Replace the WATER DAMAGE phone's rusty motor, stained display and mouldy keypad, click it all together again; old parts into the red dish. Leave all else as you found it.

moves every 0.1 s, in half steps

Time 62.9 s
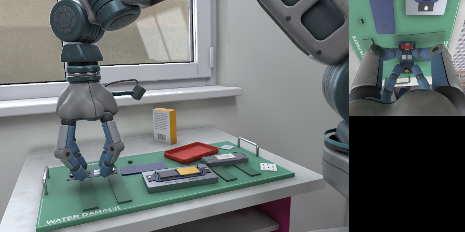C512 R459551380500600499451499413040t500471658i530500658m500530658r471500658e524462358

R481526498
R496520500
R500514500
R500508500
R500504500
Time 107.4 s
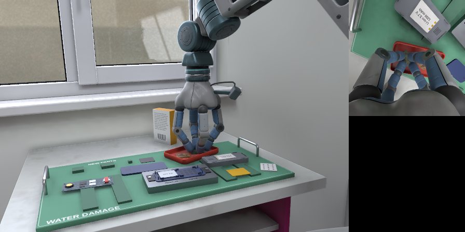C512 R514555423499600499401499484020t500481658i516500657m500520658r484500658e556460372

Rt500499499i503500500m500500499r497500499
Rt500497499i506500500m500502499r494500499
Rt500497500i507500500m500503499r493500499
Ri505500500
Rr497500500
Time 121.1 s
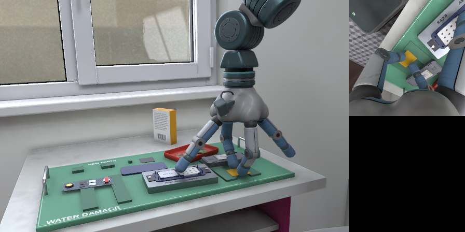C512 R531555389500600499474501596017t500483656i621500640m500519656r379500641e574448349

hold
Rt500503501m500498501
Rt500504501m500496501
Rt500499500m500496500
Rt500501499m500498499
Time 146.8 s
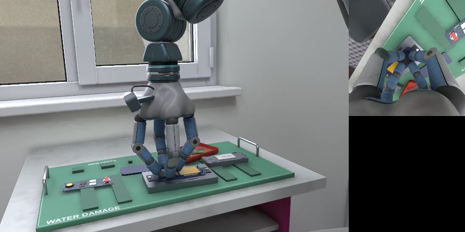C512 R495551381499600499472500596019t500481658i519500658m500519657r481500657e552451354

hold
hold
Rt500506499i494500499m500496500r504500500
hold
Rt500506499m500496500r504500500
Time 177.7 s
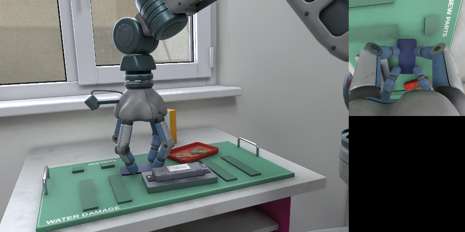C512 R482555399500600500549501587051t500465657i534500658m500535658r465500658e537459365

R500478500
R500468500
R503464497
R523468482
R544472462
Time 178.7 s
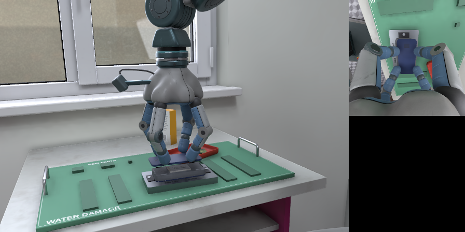C512 R500545384499600500549500587051t500465657i534500658m500535658r465500658e557450353

R511514490
R503510497
hold
R500500500
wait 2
R500502500
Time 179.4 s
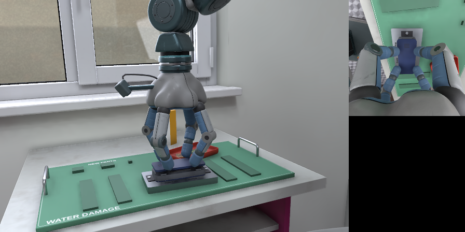C512 R500547383500600500549501587051t500465657i534500658m500535658r465500658e558450353

R500504500
R500506500
R500506500
R500506500
R500504500
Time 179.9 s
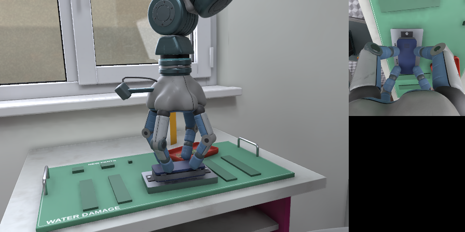C512 R500549383500600500549501587051t500465657i534500658m500535658r465500658e557450353

R500502500
hold
hold
R500504500
R500510500
R500514500
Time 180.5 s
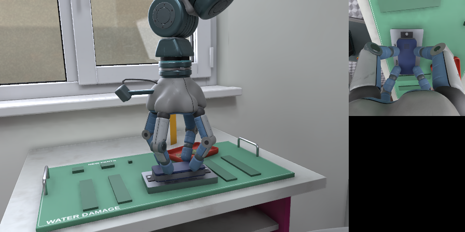C512 R500549383499600500549501587051t500465657i534500658m500535658r465500658e557450353

R500518500
R500522500
R500522500
R500522500
R500522500498500499500
R500514500
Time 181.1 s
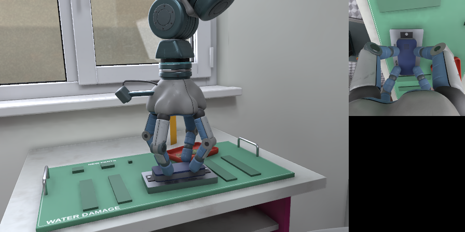C512 R500550383499600500549500587051t500465657i534500657m500535657r465500657e556450353

R501506498
R501500498
R501496498
R500494500
R500494500
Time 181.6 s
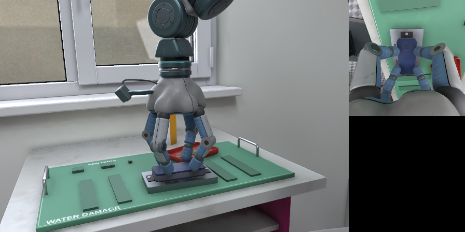C512 R500549383500600499549501587051t500465657i534500658m500535658r465500658e557450353

hold
hold
hold
Rt500501500
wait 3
Rt500499500i498500499m500498499r502500499
Rt500497500i501500499m500501499r499500499
Rt500495501i504500500m500503500r497500500
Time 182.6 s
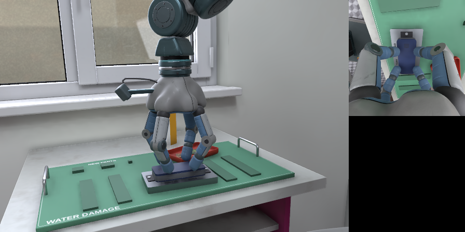C512 R500549383499600499549501587051t500465657i534500657m500535657r465500657e557450353

Ri505500500m500504500r496500500
Ri504500500
Rt500499500
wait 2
R500492500t500498500i502500500m500502500r498500500
R500480500t500486500i514500500m500514500r486500500
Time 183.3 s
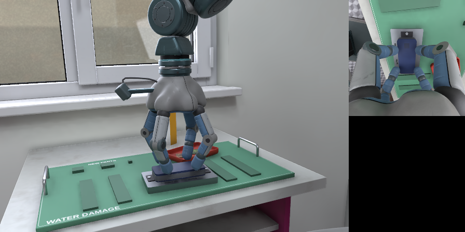C512 R500548383500600499549501587059t500461658i539500657m500539657r461500658e557450353

R500464500t500477500i523500500m500523500r477500500
R500446500
R500426500
R500414500
R502420501
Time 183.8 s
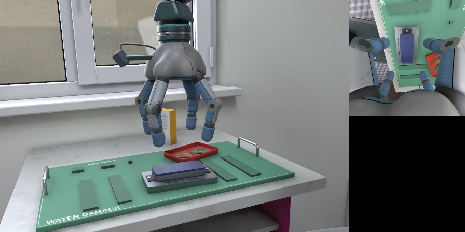C512 R500532383499600499549501587104t500439658i561500657m500561657r439500658e562448350

R502436501
R500458500
R500476500
R500490500
hold
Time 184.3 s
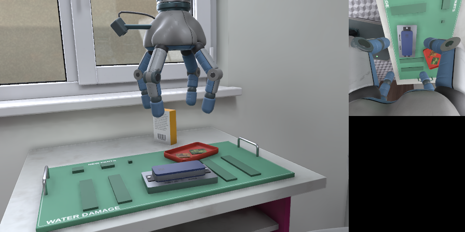C512 R501521383499600499549501587104t500438658i561500657m500561657r438500658e564447349

hold
R500500500
hold
hold
hold
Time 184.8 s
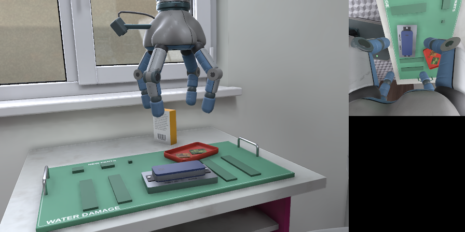C512 R500521383500600499549501587104t500438658i561500657m500561657r438500658e563447349

hold
hold
hold
hold
hold
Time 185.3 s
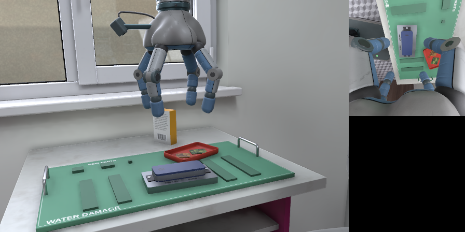C512 R500521383500600499549501587104t500438658i561500657m500561657r438500658e563447349

done
